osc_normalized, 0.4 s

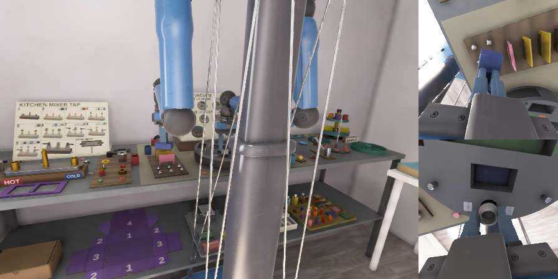R 261 -57 111, 0 0 -100, -13 -99 0, 33. L 303 218 154, 0 0 -100, 91 -42 0, 9. Base. Camera -620 335 422, 91 -32 -28, -32 -95 4

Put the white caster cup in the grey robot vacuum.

[-0.011, 0.002, -0.133, -0.015, 0.000, -0.001, 0.54, 0.000, 0.000, 0.000, 0.000, 0.000, 0.000, 1.00, 0.000, 0.000, 0.000]
